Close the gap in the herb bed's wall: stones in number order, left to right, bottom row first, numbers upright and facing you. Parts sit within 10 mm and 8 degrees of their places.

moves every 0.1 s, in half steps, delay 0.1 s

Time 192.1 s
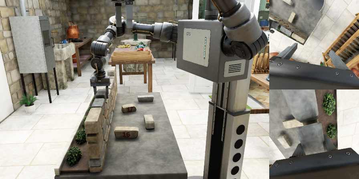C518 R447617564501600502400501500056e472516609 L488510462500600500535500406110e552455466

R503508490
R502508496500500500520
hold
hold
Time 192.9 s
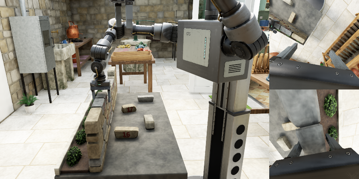C518 R447621562501600502400501500076e471519606 L488510461500600500535500406110e552455466

hold
hold
hold
R500476498
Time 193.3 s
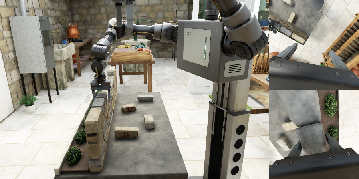C518 R447621562501600502400501500076e471519606 L489510462500600500535500406110e552455466

R500448498
R502412498
R510392499500500500503
R528406497
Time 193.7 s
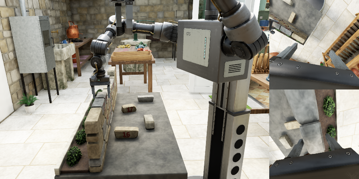C518 R447612562501600502400501500076e472513608 L488510462500600500535500406110e552455466

R552442499500498500500
R580490500e509482522
R602528505500498500500
R613556516500498500500
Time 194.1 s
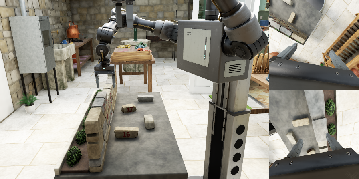C518 R457599561500600501400500500079e475504613 L489510462500600500535500406110e552455466

R613568528500496500500
R610576540
R604580545498496498500e495560520
R600580547
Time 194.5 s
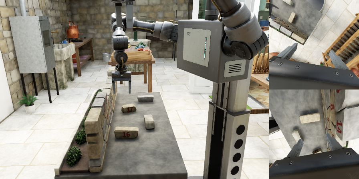C518 R480612567499600502400499498079e474512617 L488510462500600500535500406110e552455466

R600580549498496498500e497590524
R600580549e501602522
R600582549500498500500
R590592545500498500500e511616513
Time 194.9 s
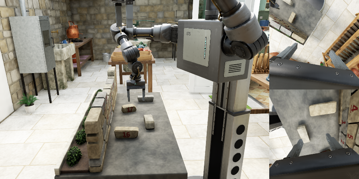C518 R500629577500600500400500495079e473529622 L488510462500600500535500406110e552455466

R574598536e527628527
R549596527500498500500
R527584515
R510558507
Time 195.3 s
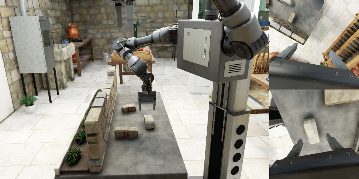C518 R516648584500600501400500494079e478553626 L488510462500600500535500406110e552455466

R502534500
R500514498
hold
hold
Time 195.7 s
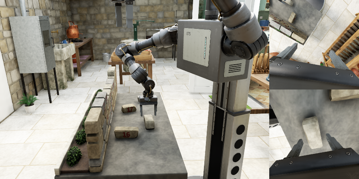C518 R517657585500600501400500494079e481560628 L488510462500600500535500406110e552455466

hold
R502518498498500500500
R504538498
R504546500
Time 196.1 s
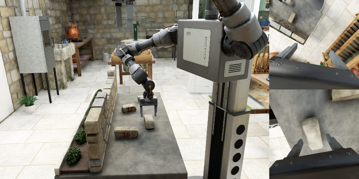C518 R517659585500600500400500494079e481561629 L488510462500600500535500406110e552455466

R502546498
R500546498
R500544498498502500465
R500530500
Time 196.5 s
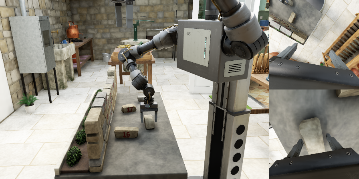C518 R517669585500600500400500494079e485568630 L488510462500600500535500406110e552455466

R502514500500500500500
R500502500
hold
hold
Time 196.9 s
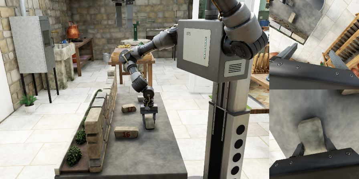C518 R517672585500600500400500494056e486570631 L488510462500600500535500406110e552455466

hold
hold
R498474500
R492444504e480460499
R478404507e470426506
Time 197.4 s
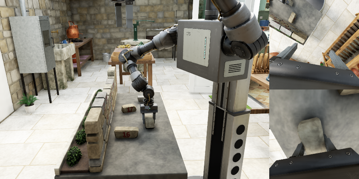C518 R517669585500600500400500494056e486569631 L488510462500600500535500406110e552455466

R465372514500502500500e471398517
R449358517e478382529
R439362523502502500500e488380537 Le500500498
R425372522504502500500e502380544
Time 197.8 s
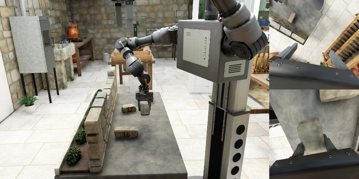C518 R511648588500600499400500495056e481551635 L488510462500600500535500406110e552455467

R411380519502504500500e514390547 Le498496494
R399390515502504502500e522408545
R391398512e522418537
R383404510502502502500e517430523
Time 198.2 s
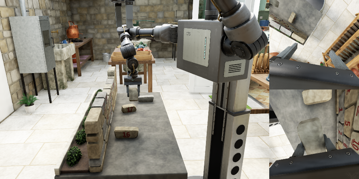C518 R491622592500600501400500497056e483530644 L488510462500600500535500406110e552455466

R379410508502504500500e508438502
R377420508e501436486
R376430506500502502500e495440476
R388456506e488468467
